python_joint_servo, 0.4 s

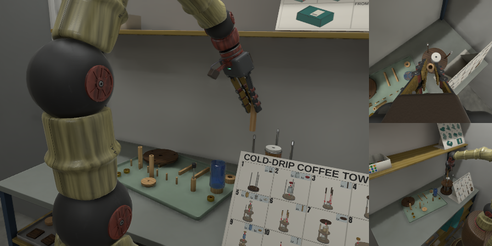R joints 19 -5 21 94 -25 48 46, 564 -277 1196, 27 -42 -86, -80 -60 4, 19. Torso joints 182. Base. Camera -361 -225 1397, 94 17 -28, 19 -98 2
arm.servo_j([0.336, -0.094, 0.368, 1.647, -0.429, 0.836, 0.802])
arm.gripper.move(0.019)
torso.move(0.182)
base.move(0.000, 0.000, 0.000)

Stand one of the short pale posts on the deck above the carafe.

arm.servo_j([0.350, -0.094, 0.368, 1.647, -0.430, 0.831, 0.792])
arm.gripper.move(0.010)
